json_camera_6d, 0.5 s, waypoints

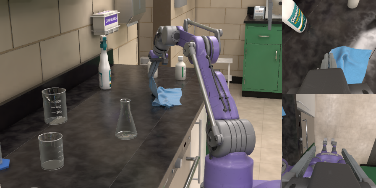R 511 -241 1501, 2 96 29, 96 7 -28, 80. L 47 -93 1990, -27 70 66, 91 -4 41, 2. Camera 578, -2 -96 -29
{"right": {"position": [0.511, -0.241, 1.501], "rotation": [0.291, -0.280, 0.915, 0.957, 0.067, -0.284], "gripper": 0.080}, "left": {"position": [0.047, -0.093, 1.990], "rotation": [-0.315, -0.709, 0.631, 0.911, -0.039, 0.410], "gripper": 0.002}}

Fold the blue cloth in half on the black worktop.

{"right": {"position": [0.511, -0.241, 1.501], "rotation": [0.291, -0.279, 0.915, 0.957, 0.067, -0.284], "gripper": 0.080}, "left": {"position": [0.112, -0.104, 2.010], "rotation": [0.087, -0.732, 0.676, 0.885, 0.368, 0.285], "gripper": 0.002}}
